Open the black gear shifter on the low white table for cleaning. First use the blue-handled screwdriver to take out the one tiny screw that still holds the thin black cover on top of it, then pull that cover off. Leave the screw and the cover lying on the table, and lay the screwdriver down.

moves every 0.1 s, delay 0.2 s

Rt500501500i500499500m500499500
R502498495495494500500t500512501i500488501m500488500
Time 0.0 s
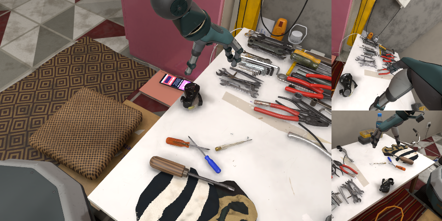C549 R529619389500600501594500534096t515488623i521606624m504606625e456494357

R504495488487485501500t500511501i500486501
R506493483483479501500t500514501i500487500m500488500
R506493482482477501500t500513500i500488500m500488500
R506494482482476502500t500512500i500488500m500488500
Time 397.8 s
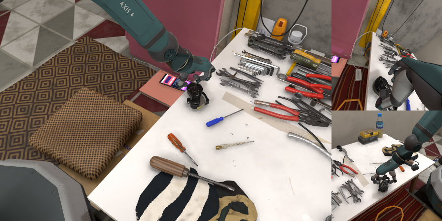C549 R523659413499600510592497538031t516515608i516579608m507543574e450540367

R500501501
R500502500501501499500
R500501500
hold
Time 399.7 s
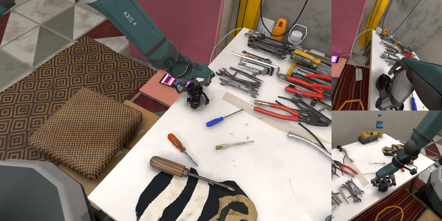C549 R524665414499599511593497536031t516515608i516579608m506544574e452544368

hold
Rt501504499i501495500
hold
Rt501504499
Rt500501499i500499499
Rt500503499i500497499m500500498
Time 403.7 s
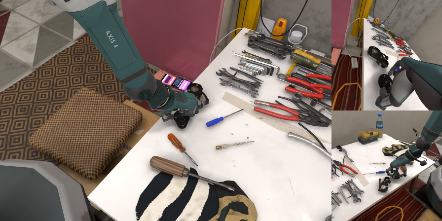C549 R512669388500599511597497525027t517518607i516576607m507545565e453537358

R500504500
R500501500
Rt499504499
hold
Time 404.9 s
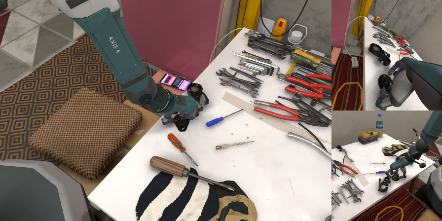C549 R513672388500599511597497525029t516517607i516577608m507545565e454540358

Rm500500505
R500499500m500499504
hold
hold
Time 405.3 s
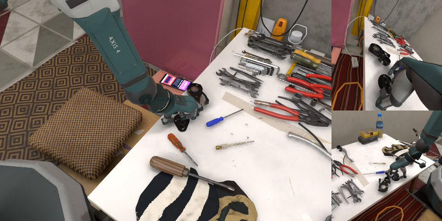C549 R513672388500599511597497525030t516516607i516578608m507544571e454540358

hold
R500483498499500500500
R499468495498498499500
R497465487494494498500
R496474480491491497500
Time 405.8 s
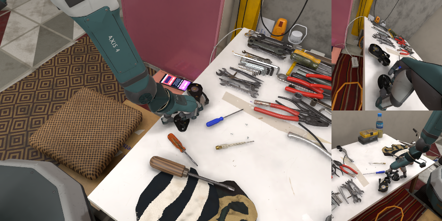C549 R513670387500599511597498525029t516516607i516578608m507543574e453537358

R496482476489489496500
R495489477489489496500
R497495485493493497500
R499499494497497499500
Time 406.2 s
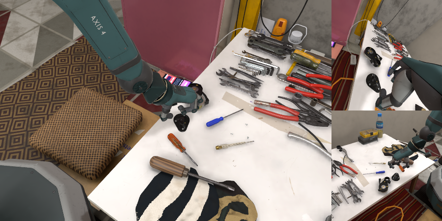C549 R511658380504600500593497536029t516516607i516578608m507543574e447527353

hold
hold
hold
Rt501498504i499503506
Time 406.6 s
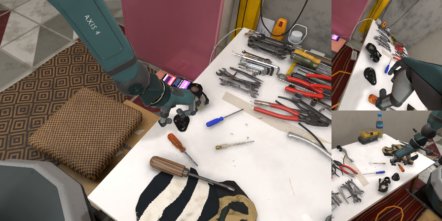C549 R510657376506600493590497543029t516516607i516578608m507543574e447525351

Rt502491512i498512514
Rt500482516i498521515
Rt497476512i500522509
Rt499482505
Rt499489500i501505500
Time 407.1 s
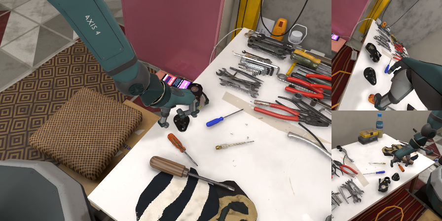C549 R510657376506600493590497543052t517503622i514596623m507543574e447525351

hold
hold
R500500497499499499500t499509501i500495501
R499500494497497499500t500516501i500484501
R498500493496496499500t500515501i500484501
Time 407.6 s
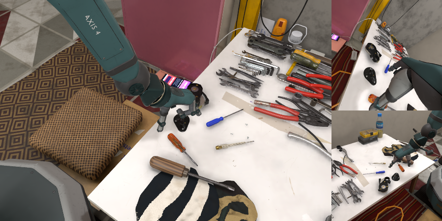C549 R510657376506600493590497543071t515488623i515605624m507543574e447525351

R498500493496496499500t500512500i500487500
R498501493497497499500t500512500i500487500
R498502493497497499500t500513500i500487500
R498502493496496499500t500512500i500488500
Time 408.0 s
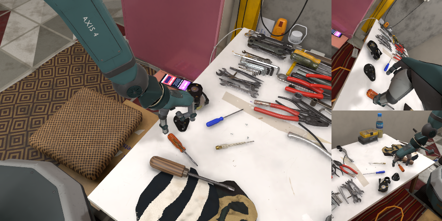C549 R510657372509599488588498548044t515506625i515586625m507543574e446525350

R498502493496496499500t500509500i500495500
R499503493497497499500t500502500i500496500
R499504493497498499500t500502500
R498504494498498499500i500496500
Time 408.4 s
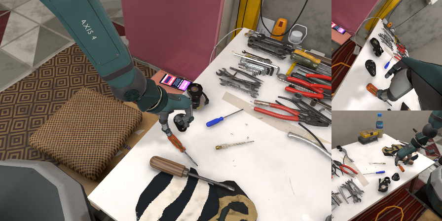C549 R509657370511598484586499552025t515519625i515574625m507543574e447525349

R498504494498498499500t501510498i502489498m500500498
R498506495t500501500i500501500m500500501
R498507496i500503500m500500501
R498507498i499506501
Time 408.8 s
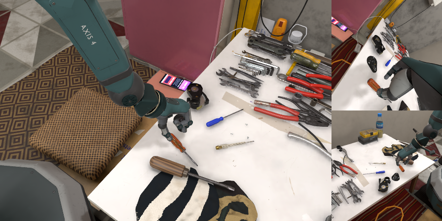C549 R508659367513597481584500554015t516525624i516566624m507543573e448526349

R499507499
R499508499
R500507499500501500500
R500504500
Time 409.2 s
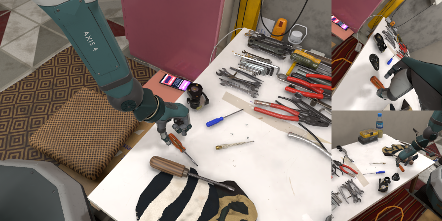C549 R508662366513597481584500554021t515521625i515572625m507543574e449528349

hold
hold
hold
R500504500500500500500
R500507500
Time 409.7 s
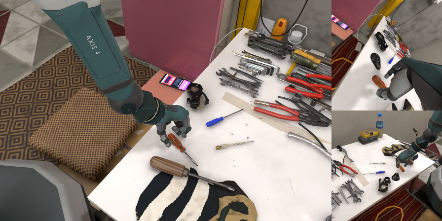C549 R508664366512597481584500554022t515521625i515572625m507543574e450529349

R500508500500500499500
R500507500
R500505500500500499500
hold
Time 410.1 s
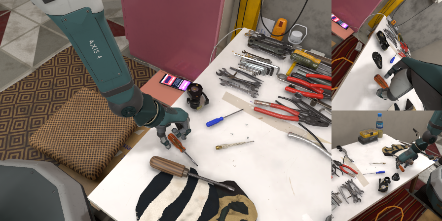C549 R508667366513597481584499554022t515521625i515572625m507543574e452531349

hold
Rt500508500i500494500
Rt500513500i500488500
Rt500509500i500488500
Rt500505499i500496499m500500499
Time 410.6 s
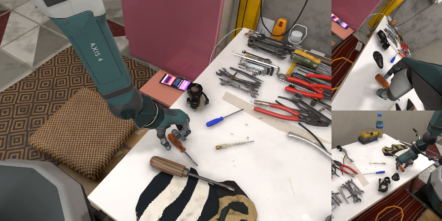C549 R508668366514597481584499554020t515523625i515571625m507543574e452532350

Rt501509498i501493498m500500497
Rt501511497i501492497
Rm500500497
Ri501491497m500500497
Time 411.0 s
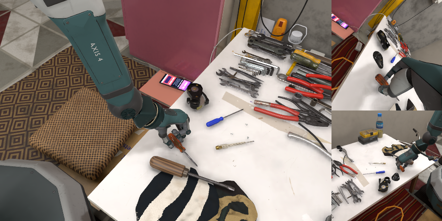C549 R508668366514597481584499554007t515531624i515563625m507543573e452532350

Rm500500497
Rm500500497
hold
Rm500500497
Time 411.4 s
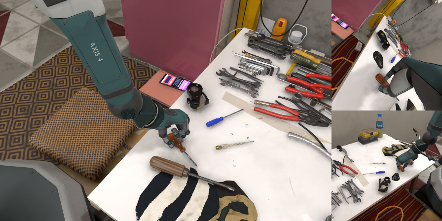C549 R508668366514597481584499554006t515533624i515562625m507544569e452532350

hold
Rm500500497
hold
Rm500501498
hold
R500500500500499499500
R499500500497496498500
R499500501494491496500
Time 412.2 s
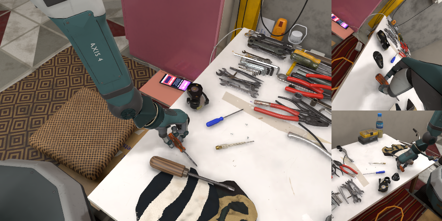C549 R508668366514597481584499554006t515533624i515562625m507545564e452532350

R499499502493489495500
R499500502493489494500
R499500501493489493500
R498501501493489493500
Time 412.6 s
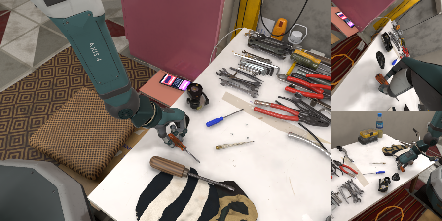C549 R508667366522594476577498564006t515533624i515562625m507545564e452532350

R498501501493490493500
R499501501493490492500
R499501501493490492500
R498501501493491492500
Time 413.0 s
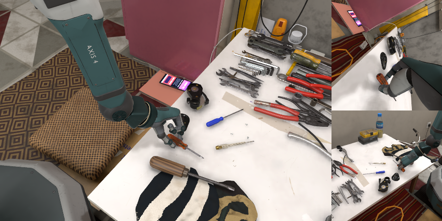C549 R508667366536589471566498575006t515533624i515563625m507545564e453533352

R498501501494491491500
R499502501494492491500
R499502500496495494500
hold
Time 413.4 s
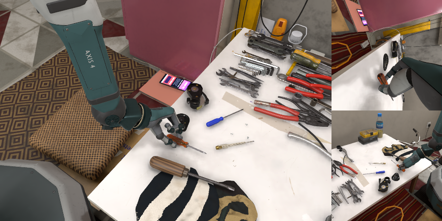C549 R508667367551580468555499584006t515533624i515563625m507545564e454536353

hold
hold
R500501500
R500502500
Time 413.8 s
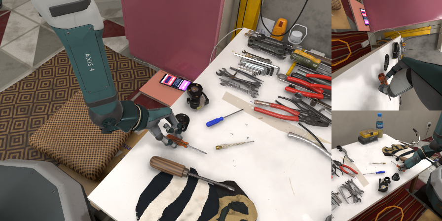C549 R508668367554577468552499585006t515533624i515562625m507545564e454537354

hold
hold
hold
Rt500504499i501496499
